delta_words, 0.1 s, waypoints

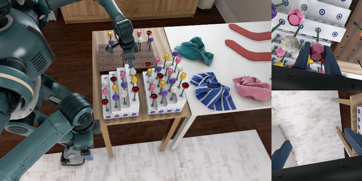R -130 627 223, 0 100 0, -12 0 99, 110. L 0 722 647, 14 99 1, -13 1 99, 27. Base. Camera 945, 3 83 56, 100 -3 0

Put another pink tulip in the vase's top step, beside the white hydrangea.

R right 0 L right 1 down 3 near 1 tipaway 1 tipright 1 open 10 B500500500
